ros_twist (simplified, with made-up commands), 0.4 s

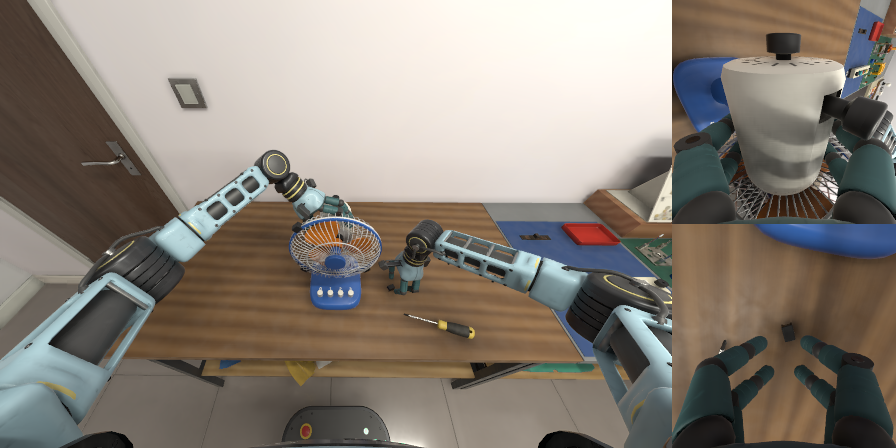R 474 -199 49, 0 6 -100, 99 16 1, 33, tips 19 -25 131, 19 25 131, -19 19 131, -19 -19 130. L 539 2 232, -15 -65 -75, -1 -75 66, 81, tips 19 47 131, 19 -50 131, -19 -49 131, -19 48 132. Base. Head 0 47. Camera 133 -1 681, 68 0 -73, 0 -100 0

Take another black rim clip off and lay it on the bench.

right_twist: {linear: {x: -0.010, y: 0.068, z: 0.079}, angular: {x: 0.91, y: 0.05, z: -0.17}}
right_gripper: {position: 0.033}
right_thumb: {thumb_x: 0.000, thumb_y: 0.002, thumb_z: 0.000}
right_index: {index_x: 0.000, index_y: -0.003, index_z: 0.000}
right_middle: {middle_x: 0.000, middle_y: 0.002, middle_z: 0.003}
right_ring: {ring_x: 0.000, ring_y: -0.002, ring_z: 0.003}
left_twist: {linear: {x: 0.000, y: -0.001, z: 0.000}, angular: {x: 0.00, y: 0.00, z: 0.00}}
left_gripper: {position: 0.066}
left_thumb: {thumb_x: 0.000, thumb_y: 0.000, thumb_z: 0.000}
left_index: {index_x: 0.000, index_y: 0.000, index_z: 0.000}
left_middle: {middle_x: 0.000, middle_y: 0.000, middle_z: 0.000}
left_ring: {ring_x: 0.000, ring_y: 0.000, ring_z: 0.000}
cmd_vel: {linear: {x: 0.000, y: 0.000}, angular: {z: 0.000}}
head: {pan: 0.00, tilt: 0.00}
